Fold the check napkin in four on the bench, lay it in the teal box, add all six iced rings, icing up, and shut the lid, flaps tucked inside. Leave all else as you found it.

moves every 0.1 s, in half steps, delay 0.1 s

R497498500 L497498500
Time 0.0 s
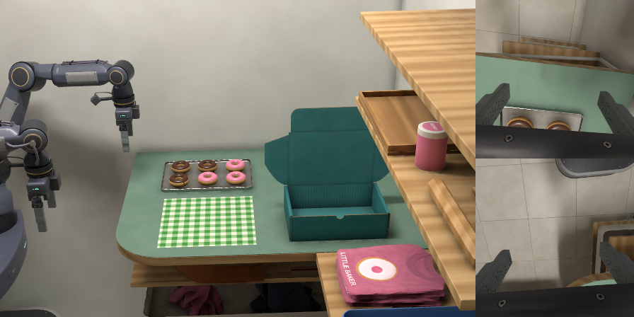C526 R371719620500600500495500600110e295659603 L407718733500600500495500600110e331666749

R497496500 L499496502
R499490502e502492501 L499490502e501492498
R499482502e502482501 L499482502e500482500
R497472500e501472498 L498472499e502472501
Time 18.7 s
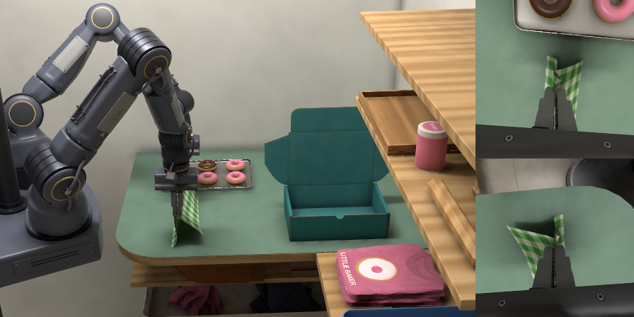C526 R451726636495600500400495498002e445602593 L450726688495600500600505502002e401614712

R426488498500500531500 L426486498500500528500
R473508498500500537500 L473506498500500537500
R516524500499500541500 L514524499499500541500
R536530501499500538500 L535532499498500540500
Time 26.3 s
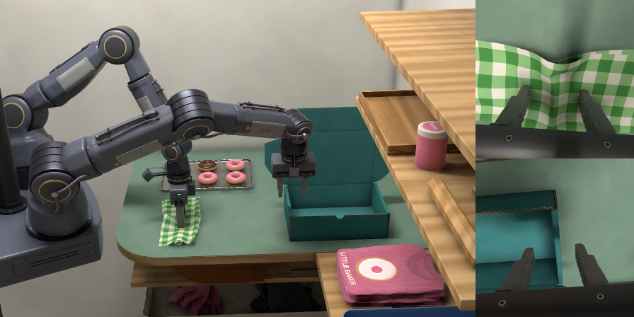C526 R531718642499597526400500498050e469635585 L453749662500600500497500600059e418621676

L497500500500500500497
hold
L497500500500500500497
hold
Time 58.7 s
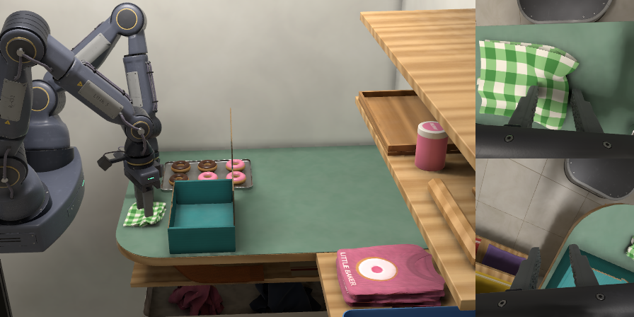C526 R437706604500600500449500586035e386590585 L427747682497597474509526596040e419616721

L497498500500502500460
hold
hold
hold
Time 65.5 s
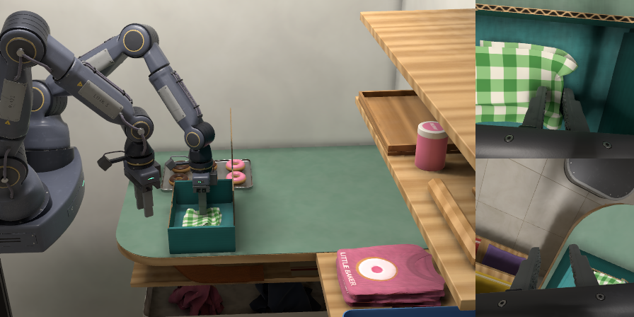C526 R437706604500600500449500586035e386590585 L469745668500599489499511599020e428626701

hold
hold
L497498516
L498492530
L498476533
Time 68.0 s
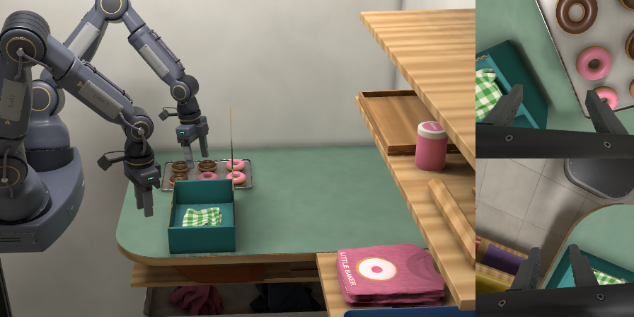C526 R437706604500600500449500586035e386590585 L466722706514599491547501588078e407607730

L556518589495524488500
L561524580496516492500
L566530577
L568532571
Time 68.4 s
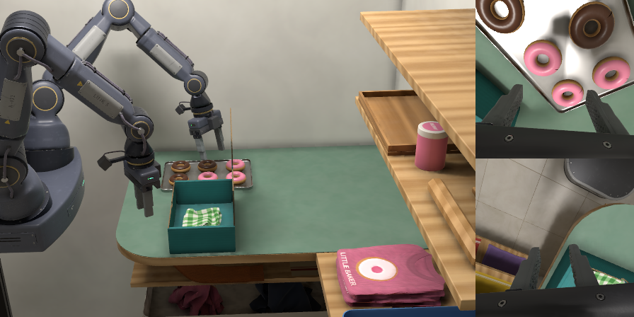C526 R437706604500600500449500586035e386590585 L477726725519597485561500579078e408617745

L568534568
L553526552
L536516535
L517506517
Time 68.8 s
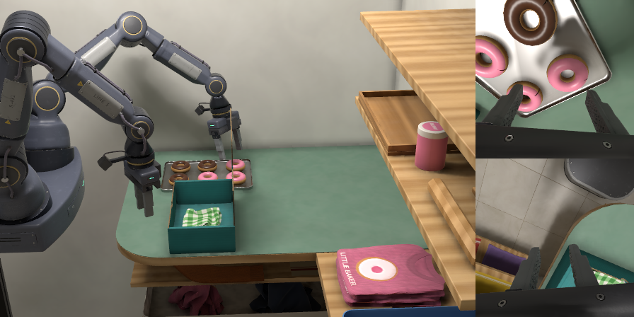C526 R437706604500600500449500586035e386590585 L491733739519597484562501579078e415631749

hold
hold
hold
hold
hold
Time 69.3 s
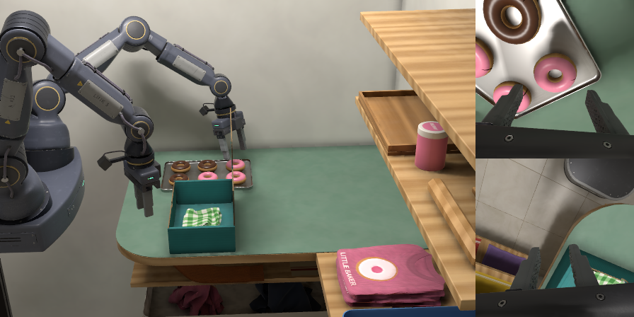C526 R437706604500600500449500586035e386590585 L493734741519597485562500579078e416634750

hold
L498498496
hold
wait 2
L497516500500494500500
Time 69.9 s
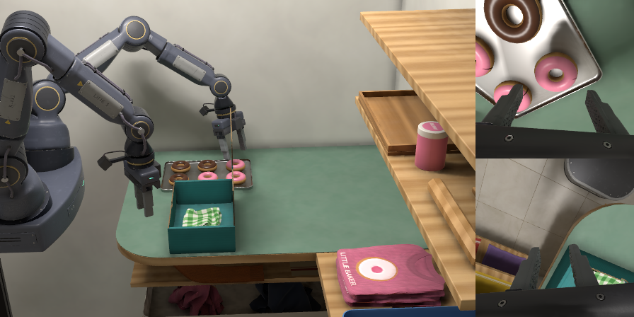C526 R437706604500600500449500586035e386590585 L493734741519597485562500579078e416634750

L497534500500488500497
L497546500
L498542499
L497536500
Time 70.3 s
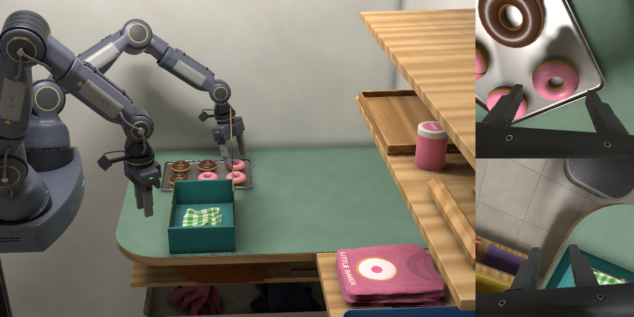C526 R437706604500600500449500586035e386590585 L493740741520597486558500582078e418637749

L498528499
hold
L498502499501500498497
hold
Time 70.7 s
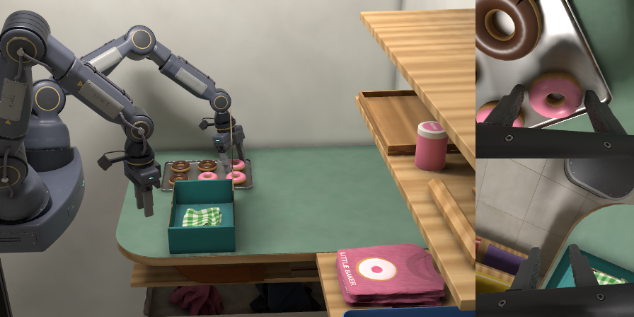C526 R437706604500600500449500586035e386590585 L493747741520597486558500582075e419641749

L498498499500500500497
hold
L498498499500500500497
hold
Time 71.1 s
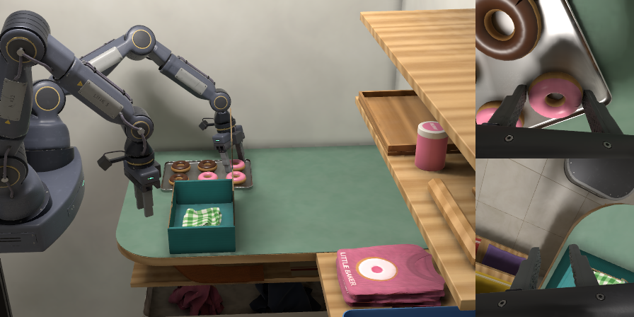C526 R437706604500600500449500586035e386590585 L493747741520597486557500582069e419641749

L498498499500500500497
hold
hold
L497498500500500500497
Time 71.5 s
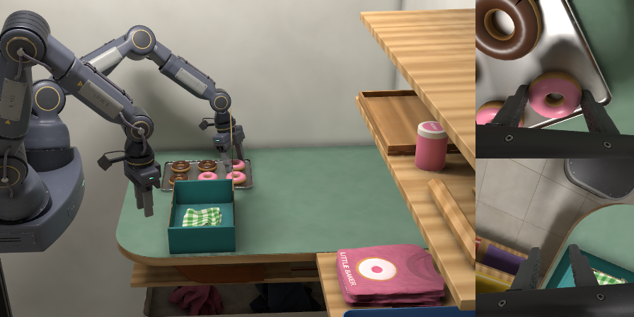C526 R437706604500600500449500586035e386590585 L493747741520597486557500582064e419641749

hold
hold
L498482499500500500497
L498454499
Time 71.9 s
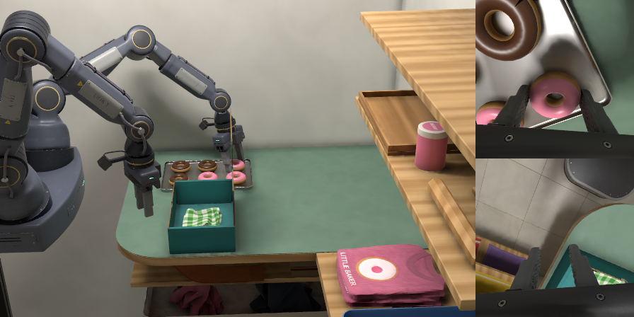C526 R437706604500600500449500586035e386590585 L493746741520597486558500582062e419641749

L491428489
L474418475500500500497
L454424456
L435446437
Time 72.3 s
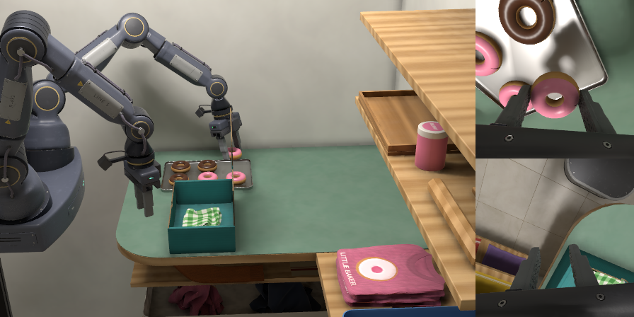C526 R437706604500600500449500586035e386590585 L490732738520597486557500582059e415631748

L426464424
L427474419500502500497
L431478415500506500496e474452472
L434480408500512500508
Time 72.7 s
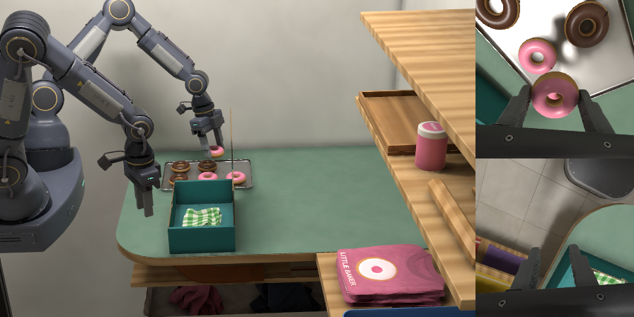C526 R437706604500600500449500586035e386590585 L475725722520597486558500581057e408616743

L447484402500512500508
L461488394499512502500
L478496393500508503508
L496498387
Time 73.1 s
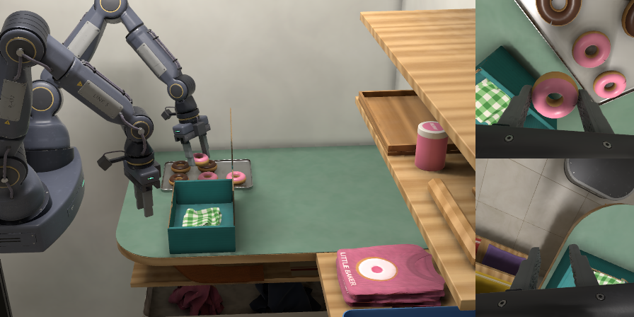C526 R437706604500600500449500586035e386590585 L465722701518597484565500576056e405608735

L509500390500502500500
L515502387
L515504389
L516502388
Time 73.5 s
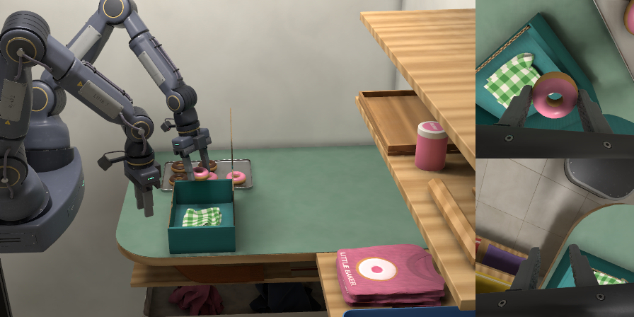C526 R437706604500600500449500586035e386590585 L467723678518597484566500575055e412608720

L518502389
L518502392
L518502392
L516502388
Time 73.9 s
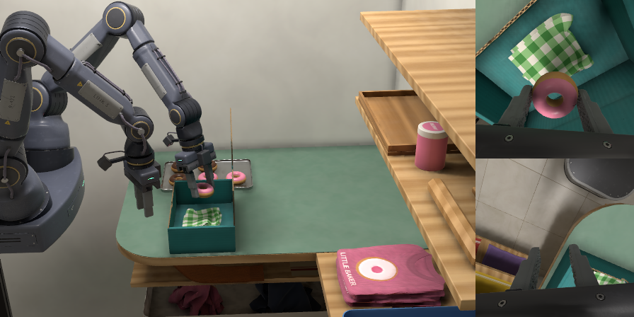C526 R437706604500600500449500586035e386590585 L471724655518597484566500575055e418612704

L514502407
L508500428
L505500460
hold
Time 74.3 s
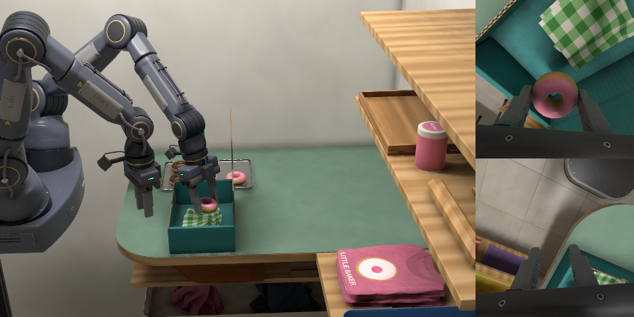C526 R437706603500600500449500586035e386590585 L474724637518597484566500575055e421617690

L500498497
hold
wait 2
L497498503
L498500506
